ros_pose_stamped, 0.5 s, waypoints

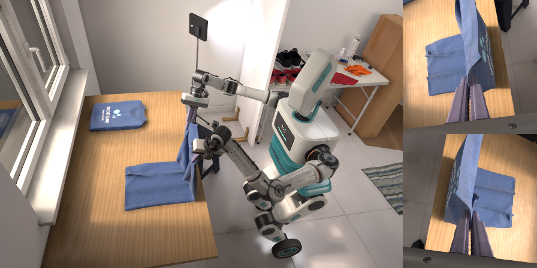R 608 -110 1048, 28 37 -88, 95 0 30, 5. L 608 110 1048, 29 -38 -88, -95 -1 -31, 4. Base. Camera 765 898 1951, -16 -72 -68, -98 18 5
right_pose: {position: {x: 0.6076, y: -0.1097, z: 1.0475}, orientation: {x: -0.665, y: -0.707, z: -0.239, w: 0.027}}
right_gripper: {position: 0.0046}
left_pose: {position: {x: 0.6076, y: 0.1101, z: 1.0484}, orientation: {x: 0.667, y: -0.704, z: 0.242, w: 0.026}}
left_gripper: {position: 0.0040}
base: {forward: 0.0000, left: 0.0000, turn_left: 0.000}

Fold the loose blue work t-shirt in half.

right_pose: {position: {x: 0.5810, y: -0.1102, z: 1.0477}, orientation: {x: -0.665, y: -0.707, z: -0.238, w: 0.028}}
right_gripper: {position: 0.0000}
left_pose: {position: {x: 0.5803, y: 0.1096, z: 1.0483}, orientation: {x: 0.667, y: -0.705, z: 0.241, w: 0.027}}
left_gripper: {position: 0.0001}
base: {forward: 0.0250, left: 0.0000, turn_left: 0.000}
